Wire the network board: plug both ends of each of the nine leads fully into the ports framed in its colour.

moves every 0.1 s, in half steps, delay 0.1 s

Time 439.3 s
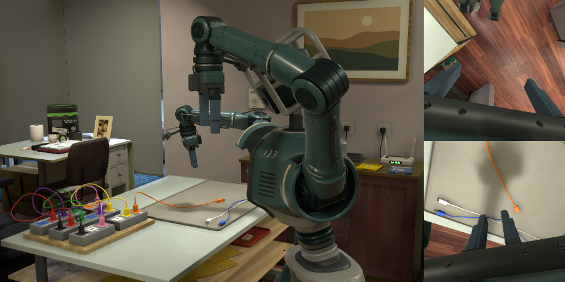C510 R486611757518598504477500597024e547564730 L499541541500600500520500402110e551513495

R553562557511474473500
R547568549510474475500
R537568538510476479500
R526562527510480483500
R515550513509484487500
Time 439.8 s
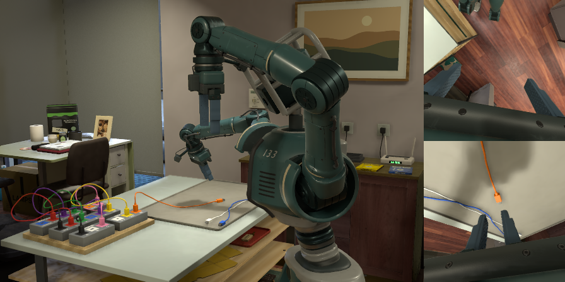C510 R500628771538591519455500589024e546563730 L499541542500600500520500402110e551513495

R507536507507490491500
R504520502
hold
hold
hold
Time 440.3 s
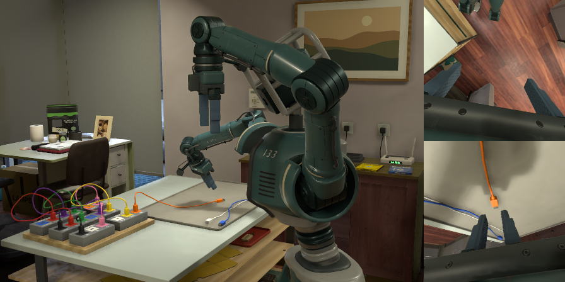C510 R502637773543587526448500585024e543564730 L499541542500600500520500402110e551513495

Re506508501
Re508520503
Re510526503
Re506522503
Re510522501
